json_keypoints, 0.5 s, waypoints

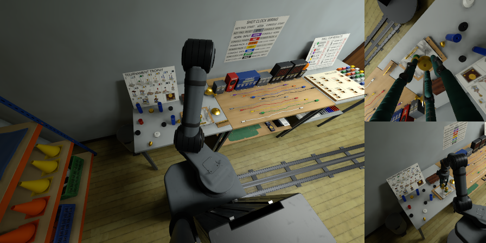R 508 -79 970, 1 0 -100, 4 100 0, 43. Base. Head -17 56. Camera 8 148 1613, 53 -16 -83, -29 -96 0
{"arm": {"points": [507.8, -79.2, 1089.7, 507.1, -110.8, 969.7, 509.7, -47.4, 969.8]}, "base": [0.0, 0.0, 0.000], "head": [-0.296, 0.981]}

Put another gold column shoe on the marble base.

{"arm": {"points": [506.7, -79.0, 1079.3, 506.1, -108.2, 959.1, 508.7, -48.2, 959.5]}}
